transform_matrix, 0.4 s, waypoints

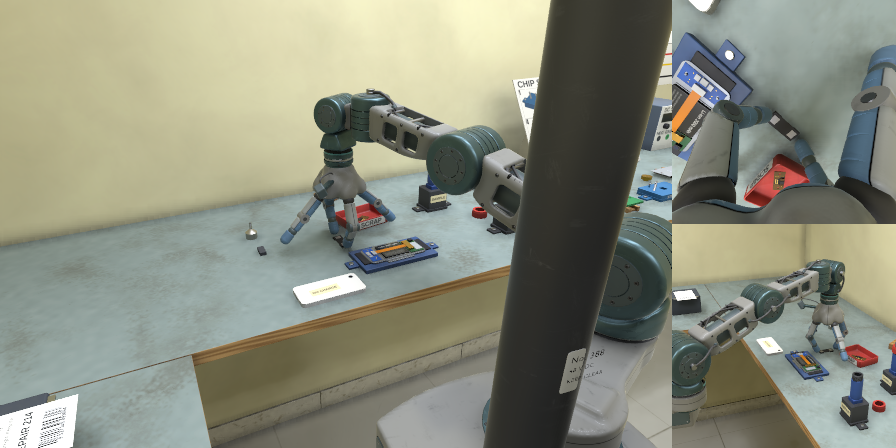R 615 83 20, 0 0 -100, 100 10 0, 50, tips 0 -35 157, 124 0 138, 0 35 158, -123 0 138. Base. Camera -247 356 465, 87 -26 -42, -30 -95 -3
matrix: -0.097 0.995 0.001 0.615 0.995 0.097 -0.001 0.083 -0.001 0.001 -1.000 0.020; gripper: 0.050; thumb: 0.000 -0.035 0.157; index: 0.124 0.000 0.138; middle: 0.000 0.035 0.158; ring: -0.123 0.000 0.138
base: 0.000 0.000 0.000

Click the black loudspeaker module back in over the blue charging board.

matrix: -0.097 0.995 0.002 0.615 0.995 0.097 0.000 0.083 0.000 0.002 -1.000 0.016; gripper: 0.035; thumb: 0.000 -0.026 0.157; middle: 0.000 0.027 0.158
